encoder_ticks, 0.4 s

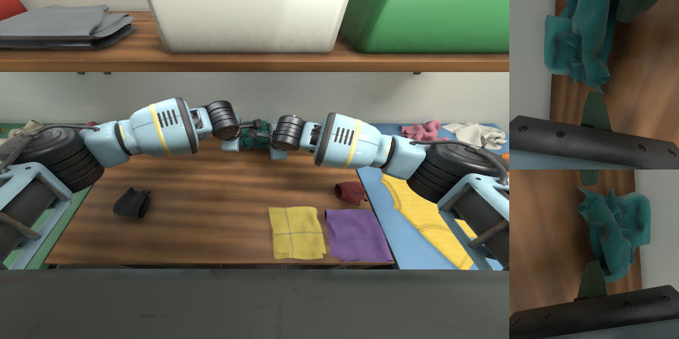R joints 102 23 -88 91 43 -67 -19, 631 -59 810, 56 12 -82, 82 4 57, 0. L joints 106 21 -90 85 51 -69 -22, 644 66 823, 50 -7 -86, -86 4 -51, 0. Torso joints 379. Base. Head 0 54. Camera 197 0 1271, 58 0 -81, 0 -100 0
3204,2313,1043,3079,2534,1288,1837,0,3254,2288,1025,3018,2629,1264,1793,0,379,0,0,2048,2049,2667

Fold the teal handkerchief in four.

3202,2270,1050,2976,2554,1331,1784,0,3240,2254,1023,2948,2626,1293,1769,0,379,0,0,2048,2048,2666
